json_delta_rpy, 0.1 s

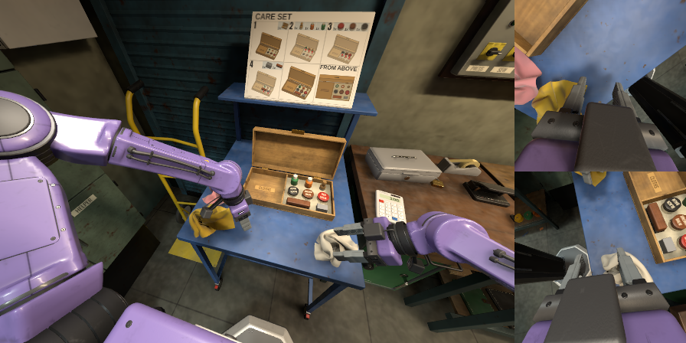R 382 -137 953, 4 71 -71, 100 -6 0, 60. L 412 151 893, 4 -15 -99, -76 -64 7, 51. Base. Camera 129 22 1411, 70 20 -69, 27 -96 0

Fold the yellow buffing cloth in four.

{"left": {"position": {"x": 0.9, "y": 7.1, "z": -2.1}, "rotation": {"roll": 0.8, "pitch": 0.7, "yaw": 3.6}, "grip": 0.50}}
